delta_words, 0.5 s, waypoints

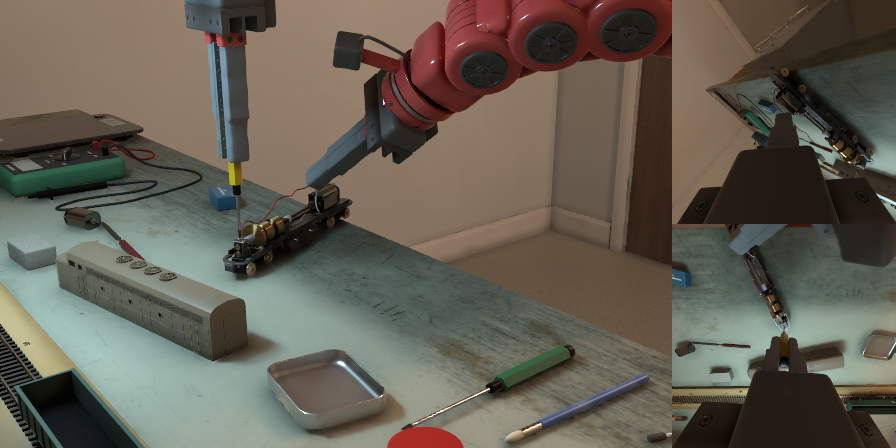R -94 169 714, 0 100 0, 49 0 -87, 10. L -23 231 835, -62 62 48, 1 61 -79, 0. Camera 1140, -1 32 95, 100 3 0

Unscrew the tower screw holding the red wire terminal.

R left 1 up 4 tipaway 0 close 9 L down 3 tipaway 0 open 1
